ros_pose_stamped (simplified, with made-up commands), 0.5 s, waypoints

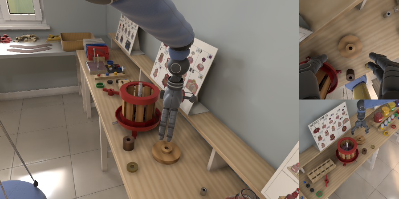R 772 -493 928, -1 0 -100, -70 -71 1, 122, tips 0 -76 177, 15 68 178, -15 68 178. Base. Camera 306 -1027 1452, 48 72 -50, 85 -52 8
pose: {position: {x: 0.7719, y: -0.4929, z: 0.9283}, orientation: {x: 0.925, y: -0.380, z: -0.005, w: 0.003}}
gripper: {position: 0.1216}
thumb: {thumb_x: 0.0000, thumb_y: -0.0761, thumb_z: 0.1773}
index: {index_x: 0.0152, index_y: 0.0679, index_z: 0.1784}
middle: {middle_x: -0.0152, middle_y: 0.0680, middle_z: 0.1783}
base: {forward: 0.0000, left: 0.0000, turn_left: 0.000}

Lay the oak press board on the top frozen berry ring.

pose: {position: {x: 0.7725, y: -0.5014, z: 0.8644}, orientation: {x: 0.911, y: -0.413, z: 0.000, w: 0.001}}
gripper: {position: 0.0871}
thumb: {thumb_x: 0.0000, thumb_y: -0.0601, thumb_z: 0.1768}
index: {index_x: 0.0152, index_y: 0.0467, index_z: 0.1783}
middle: {middle_x: -0.0152, middle_y: 0.0463, middle_z: 0.1783}
base: {forward: 0.0000, left: -0.0001, turn_left: 0.000}
